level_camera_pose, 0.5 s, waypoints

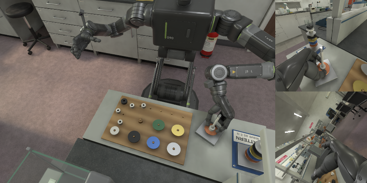R -251 469 643, 64 -15 -75, -76 -2 -65, 96, tips 15 -12 123, 21 106 124, 4 106 125, -13 107 122, -28 104 102. L 279 661 323, -37 85 -39, -71 2 71, 16, tips 15 -25 124, 15 -67 125, 7 -44 65, -10 -42 58, -22 -41 52. Base. Camera 1513, -4 78 62, 100 5 0
R437617411564485425424498435096t500500500i500500500m500500500r500500500l500500500 L570665331463585461429502571016t500500500i500500500m500500500r500500500l500500500 B500500500

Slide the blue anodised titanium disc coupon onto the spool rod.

L566635330463585462430502572042t500517500i500481500m499500509r500501506l500501505
